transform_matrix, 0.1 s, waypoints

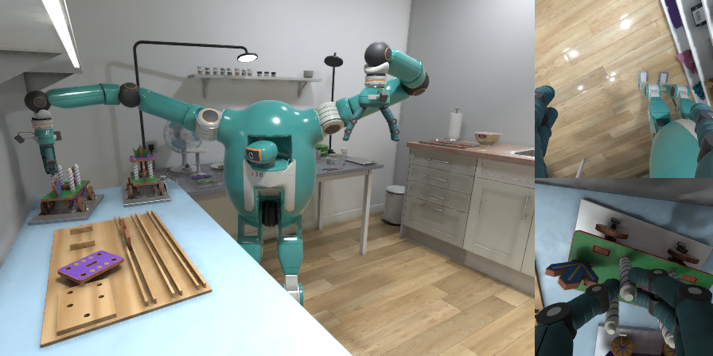R 216 -769 167, -4 0 -100, -78 -63 4, 7, tips 0 -11 145, 12 12 146, -12 13 147. L 316 314 299, 0 0 -100, 0 -100 0, 126, tips 0 75 145, 12 -74 147, -12 -74 147. Base. Camera 1286 15 414, -97 -2 -25, -2 100 0
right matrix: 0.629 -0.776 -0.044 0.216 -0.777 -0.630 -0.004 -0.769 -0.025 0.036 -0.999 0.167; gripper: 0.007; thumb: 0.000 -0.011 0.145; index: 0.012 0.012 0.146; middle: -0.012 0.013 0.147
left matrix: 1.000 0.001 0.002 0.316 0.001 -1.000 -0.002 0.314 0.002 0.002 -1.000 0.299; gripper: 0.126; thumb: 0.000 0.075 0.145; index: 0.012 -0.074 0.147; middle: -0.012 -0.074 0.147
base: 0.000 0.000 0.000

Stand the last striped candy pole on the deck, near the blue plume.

right matrix: 0.629 -0.776 -0.044 0.216 -0.777 -0.630 -0.004 -0.770 -0.025 0.037 -0.999 0.158; gripper: 0.000; thumb: 0.000 -0.008 0.144; index: 0.012 0.010 0.146; middle: -0.012 0.010 0.146
left matrix: 1.000 0.001 0.002 0.317 0.001 -1.000 -0.002 0.313 0.002 0.002 -1.000 0.299
